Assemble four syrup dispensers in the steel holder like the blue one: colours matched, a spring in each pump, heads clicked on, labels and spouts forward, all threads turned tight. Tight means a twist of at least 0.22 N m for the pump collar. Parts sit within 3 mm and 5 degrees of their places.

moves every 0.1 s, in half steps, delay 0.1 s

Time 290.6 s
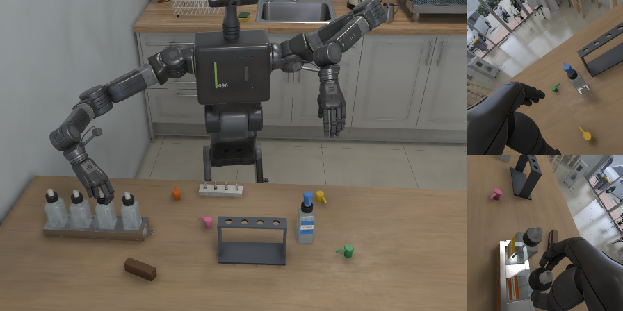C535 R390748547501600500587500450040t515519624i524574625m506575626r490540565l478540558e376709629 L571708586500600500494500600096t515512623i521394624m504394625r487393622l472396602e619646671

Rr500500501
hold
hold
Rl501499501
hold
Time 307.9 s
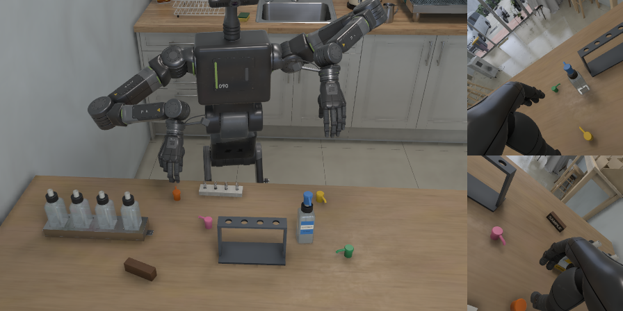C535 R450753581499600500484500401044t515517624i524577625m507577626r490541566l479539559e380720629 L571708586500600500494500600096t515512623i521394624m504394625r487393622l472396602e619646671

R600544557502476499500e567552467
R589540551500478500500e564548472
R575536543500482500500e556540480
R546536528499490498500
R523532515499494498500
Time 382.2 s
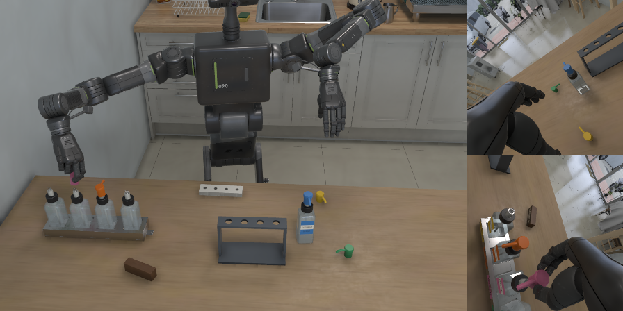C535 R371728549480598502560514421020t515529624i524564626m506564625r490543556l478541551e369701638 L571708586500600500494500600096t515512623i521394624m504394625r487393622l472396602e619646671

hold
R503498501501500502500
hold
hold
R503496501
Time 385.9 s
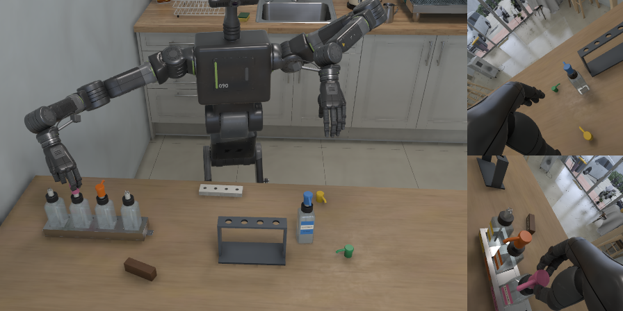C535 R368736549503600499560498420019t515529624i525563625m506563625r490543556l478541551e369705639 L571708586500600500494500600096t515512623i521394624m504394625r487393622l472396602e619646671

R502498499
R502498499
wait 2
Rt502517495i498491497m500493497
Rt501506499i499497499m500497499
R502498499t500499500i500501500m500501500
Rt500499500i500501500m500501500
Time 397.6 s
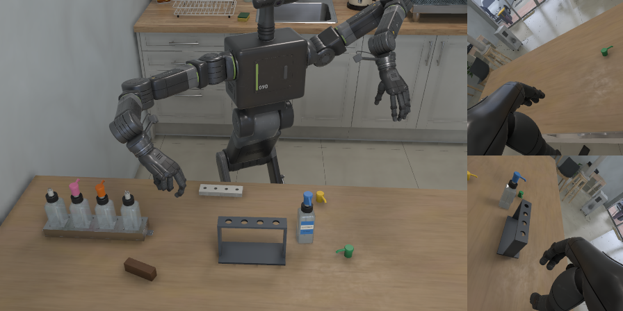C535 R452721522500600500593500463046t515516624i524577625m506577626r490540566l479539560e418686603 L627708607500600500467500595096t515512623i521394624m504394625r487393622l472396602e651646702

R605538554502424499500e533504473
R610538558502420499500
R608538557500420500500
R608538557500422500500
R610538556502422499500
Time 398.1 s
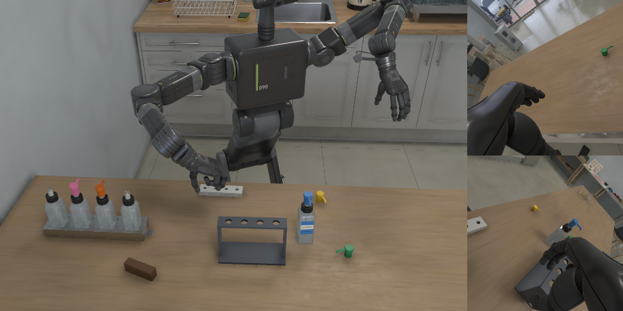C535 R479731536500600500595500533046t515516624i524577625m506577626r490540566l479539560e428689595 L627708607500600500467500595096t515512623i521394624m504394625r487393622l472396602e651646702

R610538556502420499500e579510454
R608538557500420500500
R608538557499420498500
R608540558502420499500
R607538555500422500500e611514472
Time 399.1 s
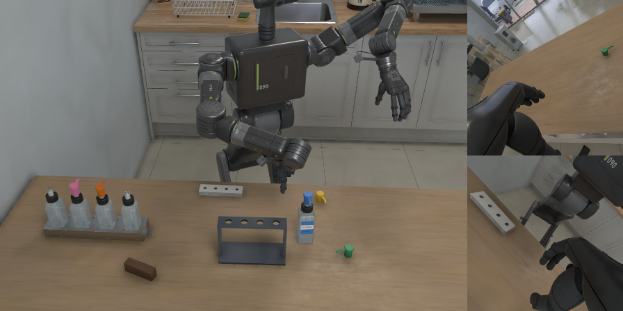C535 R538753565499600500476500597046t515516624i524577625m506577626r490540566l479539560e482696578 L627708607500600500467500595096t515512623i521394624m504394625r487393622l472396602e651646702

R603538556499422498500e635514538
R598538554500424500500e632524552
R585532546500436500500
R569528539499448498500
R543530525499466498500
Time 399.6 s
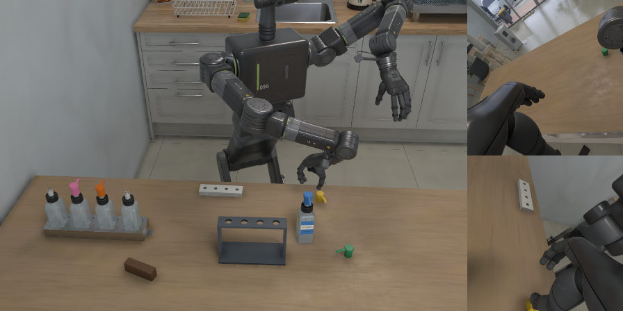C535 R567764580499600500417499555046t515516624i524577625m506577626r490540566l479539560e521701592 L628708607500600500467500595096t515512623i521394624m504394625r487393622l472396602e651646702

R522530513499480498500
R506520504
hold
R496498501
hold
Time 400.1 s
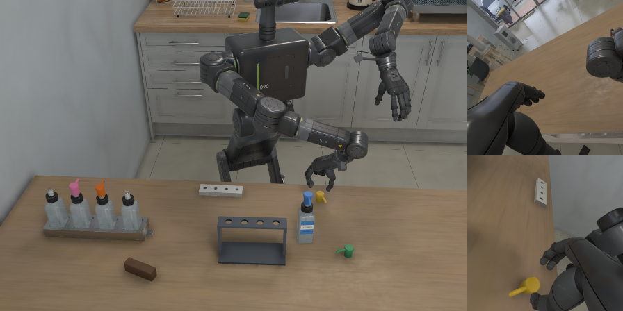C535 R572770583500600500410500544046t515516624i524577625m506577626r490540566l479539560e525704595 L627708607500600500467500595096t515512623i521394624m504394625r487393622l472396602e651646702

Rt500503500i500498500m500497499
R501500502t500505500i500496500m500494499
R503504501t500505500i500496500m500495500
R504510501t500504500i500496500m500496500
R503516501t500504500i500496500m500496500
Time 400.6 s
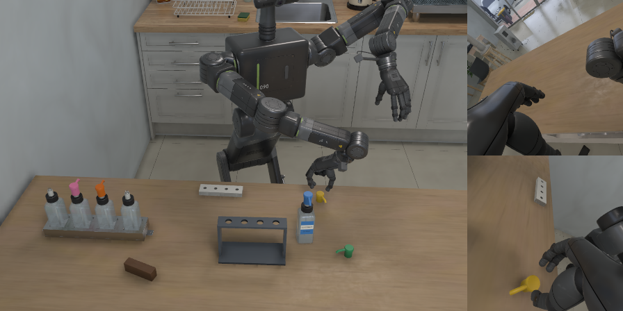C535 R572771583500600500410500544037t515520624i524574625m506572625r490540566l479539560e526704596 L627708607500600500467500595096t515512623i521394624m504394625r487393622l472396602e651646702

R500522500t500504500i500496500m500495500
R498526501t500504500i500496500
R498524501t500504500i500496500m500496500e507526512
R498520501t500504500i500496500m500495500e507524512
Rt500504500i500496500e505512507
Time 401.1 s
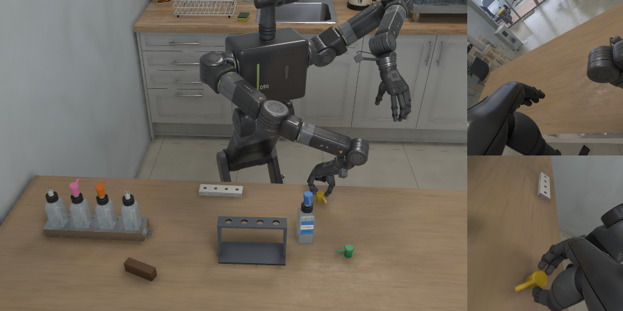C535 R573778582500600500410500544025t515526624i524567625m506565625r490540566l479539560e528710599 L627708607500600500467500595096t515512623i521394624m504394625r487393622l472396602e651646702

R496500501500500500500t500502500i500496500m500498500
Rt500499500i500496500m500501500
Rt500508498i499498499m500497499l500501499
Rt501516496i499496499m500493498r500500497l501500498
Rt501513497i499497499m500495498l501500497
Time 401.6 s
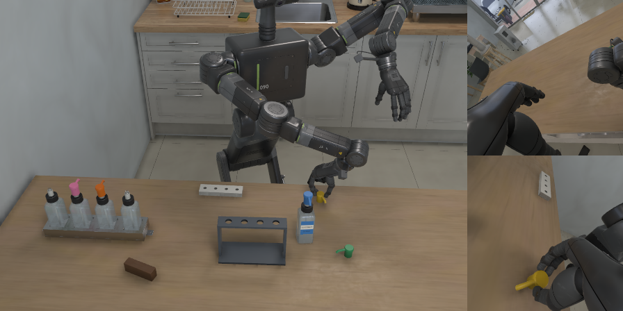C535 R573778582500600500410500544022t515527624i524565625m506564625r490540566l479539559e528710599 L627708607500600500467500595096t515512623i521394624m504394625r487393622l472396602e651646702

Rt501513497i499495499m500494498r500500497l501501497
Ri499493498m500493497r500500497l501500497
R496498501t501513496r500500497l501500498
R494500502r500500497l500500498
Ri499494498r500500497l500500498
hold
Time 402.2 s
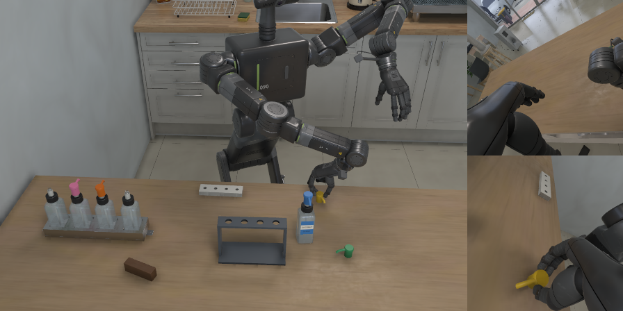C535 R573778582500600500410500544020t515528624i524565625m506563625r490540560l479539555e528710599 L627708607500600500467500595096t515512623i521394624m504394625r487393622l472396602e651646702

Rr500501498l500501498
hold
R494486500500502500500
R489464500500506500500r499501499l500501499
R473450495499516498500
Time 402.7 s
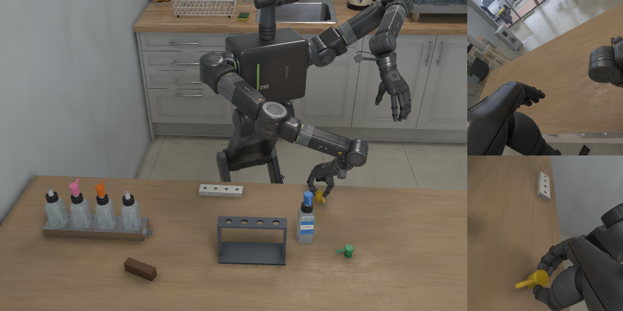C535 R572775582500600500411500546020t516528624i524565625m506563625r490541558l479541552e526709597 L628708607500600500467500595096t515512623i521394624m504394625r487393622l472396602e651646702

R449454489499530498500
R421460482501548497500t501514496r500501499l500501499e396484438
R398462477501564496500t501516495i499493498m500492497e369466433
R380460473501574496500t501518495i499492498m500491497r500502499e340452439
R373460474501578496500t501519494e327462458
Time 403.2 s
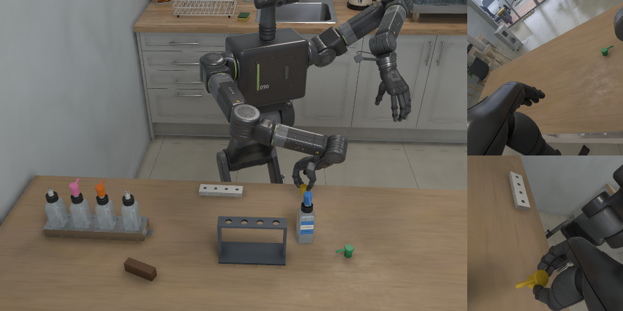C535 R554765578502600499436502576020t516529624i524565625m506563625r490542556l478542551e504704584 L627708607500600500467500595096t515512623i521394624m504394625r487393622l472396602e651646702

R372462474501580496500m499491496e327482480
R374462476501580496500m499490496e327486503
R375462473499582496500e331482521
R376462475499580496500e336490540
R373460474497580497500e347492553
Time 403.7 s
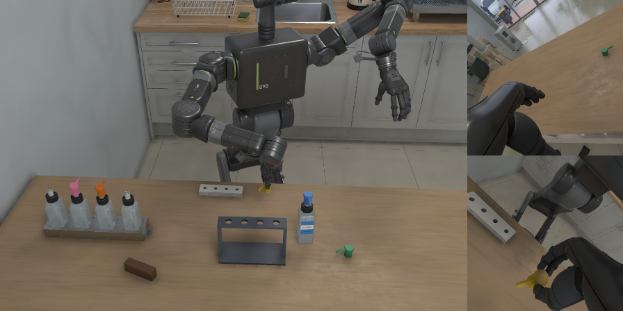C535 R521755570505600495504505600020t516529624i524565625m506563625r490543556l478542551e458697580 L627708607500600500467500595096t515512623i521394624m504394625r487393622l472396602e651646702

R375460473497580499500e359486568
R376462475497580499500e375484577
R377460472496578499500e387480586
R378462474496578499500e402482589
R378462474496580501500
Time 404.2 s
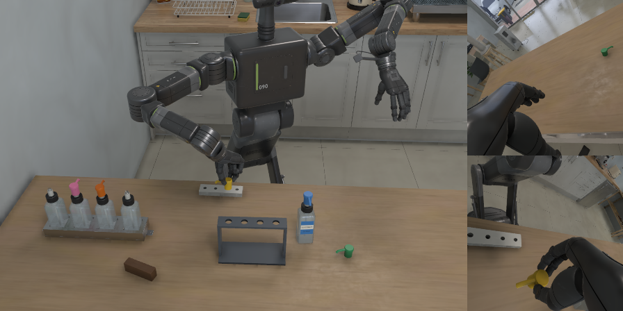C535 R484744562500599489575507565020t516529624i524565625m506563625r490543556l478542551e417692604 L627708607500600500467500595096t515512623i521394624m504394625r487393622l472396602e651646702

R380460473494580502500
R379462472495578504500
R381462471497578503500
R381462471497578503500
R381462471496580506500
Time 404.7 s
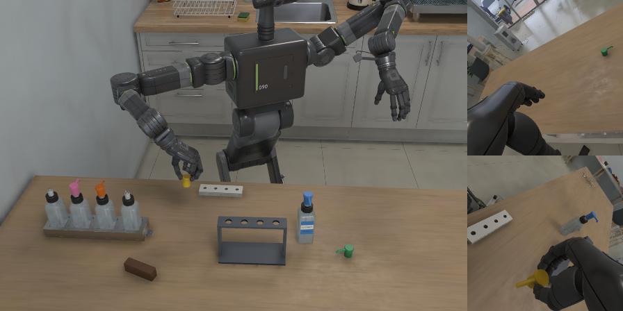C535 R455735555491599489599510504020t516529624i524565625m506563625r490543556l478542551e404691623 L627708607500600500467500595096t515512623i521394624m504394625r487393622l472396602e651646702

R383462472498578505500
R385462470498578505500
R389464470498574505500
R403472473498564507500
R425486481499550504500t500518495i499491497
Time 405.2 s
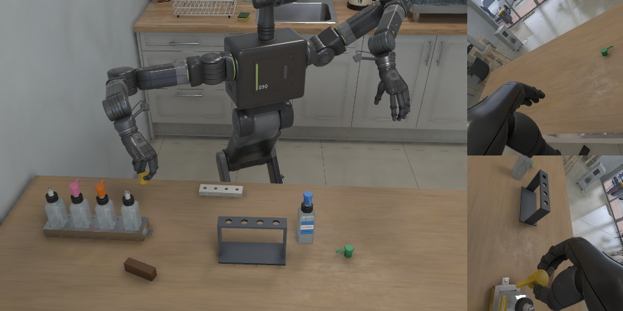C535 R423726548482598497578512439020t516529624i524565625m506563625r490543556l478542551e399690635 L627708607500600500467500595096t515512623i521394624m504394625r487393622l472396602e651646702

R450504484501536504500
R471522491501522504500
R488524496499510503500
R496514499
hold
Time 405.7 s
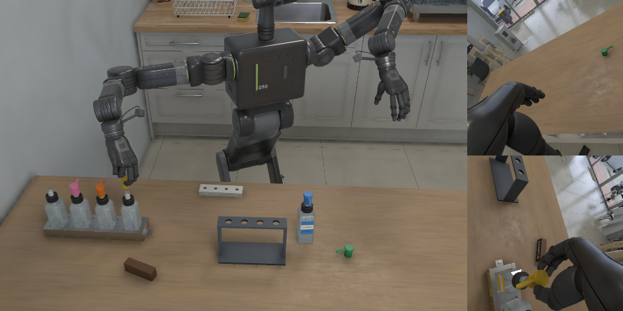C535 R412729545480598502561514422020t515529624i524564625m506563625r490543556l478542551e398690637 L627708607500600500467500595096t515512623i521394624m504394625r487393622l472396602e651646702

R503498501500500500500
hold
R504502499500498500500
R503512497501492502500
R504520499501490502500t502518494
R502520499
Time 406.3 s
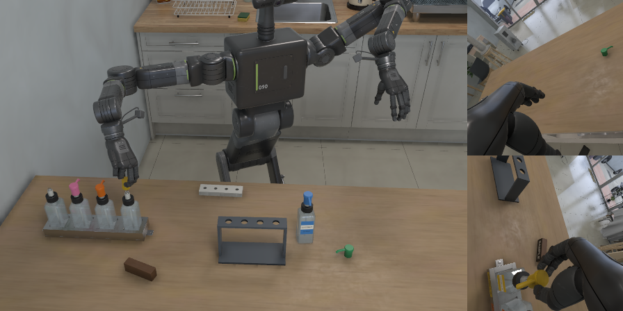C535 R412731545479598501563514424020t515529624i524564625m506563625r490543556l478542551e398690637 L627708607500600500467500595096t515512623i521394624m504394625r487393622l472396602e651646702

R503516501
R503510501
R500504500
R496500499
R492500501498500490500
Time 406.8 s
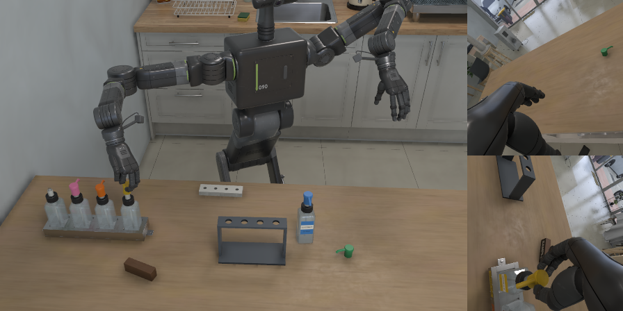C535 R412734545479598501564514425020t515529624i524564625m506563625r490543556l478542551e398690637 L627708607500600500467500595096t515512623i521394624m504394625r487393622l472396602e651646702

R488502502499500473500e498508507
R487504500497500469500
R492506501497500475500
R497504499499500485500
hold
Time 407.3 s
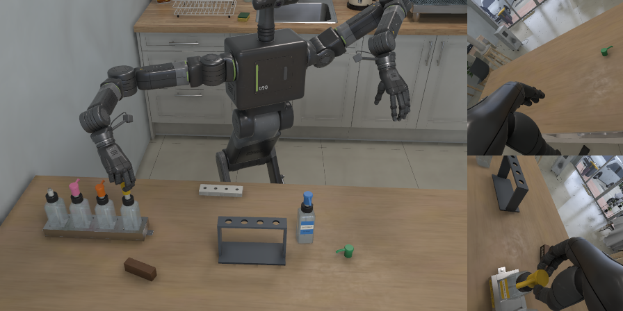C535 R410735545498600499566500425020t515529624i524564625m506563625r490543556l478542551e398691639 L627708607500600500467500595096t515512623i521394624m504394625r487393622l472396602e651647702

R502504499
hold
hold
hold
R502510499501498502500t502520494i498491498m500490496e499488498 Le501490497
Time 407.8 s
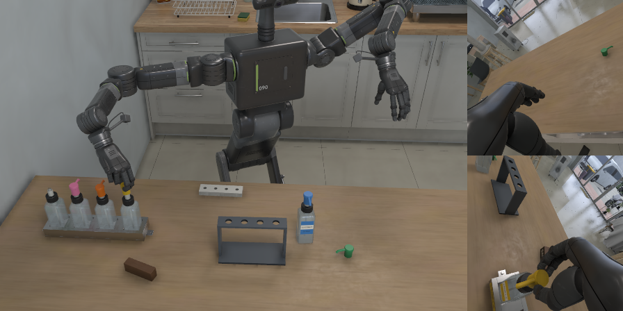C535 R410735545500600498566499425020t515529624i524564625m506563625r490543556l478542551e398691639 L627708607500600500467500595096t515512623i521394624m504394625r487393622l472396602e651647702

R502514499501496502500t502521493i498490497
R502516499
R500520500
R500518500503498501500
hold
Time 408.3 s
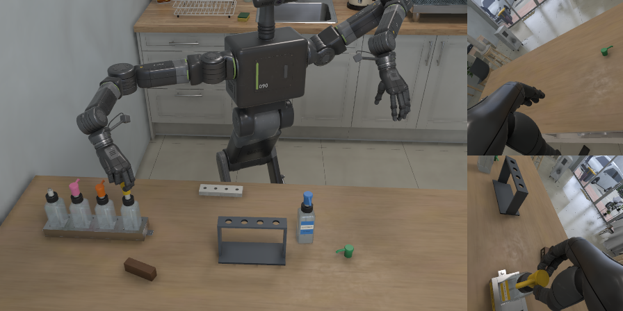C535 R410736546500600498567498426019t515528624i524563624m506562624r490543556l478542551e398689639 L627708608500600500467500595096t515512623i521394624m504394625r487393622l472396602e651646702

R501510497
R503504497
R503504497
R501504497
hold
